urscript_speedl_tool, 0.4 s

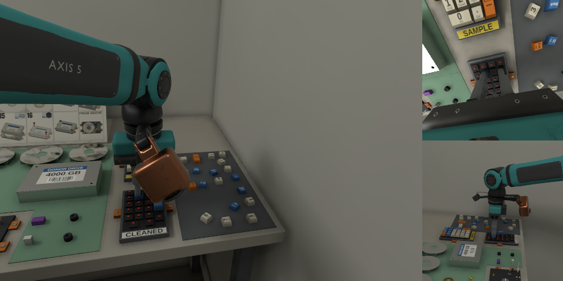R -111 341 447, 0 100 0, 97 0 24, 25. Camera 379, 3 45 89, 100 -7 0

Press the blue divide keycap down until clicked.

speedl(in_tool([-0.002, 0.001, 0.020, 0.00, 0.00, 0.00]), a=5)
rq_move(197)
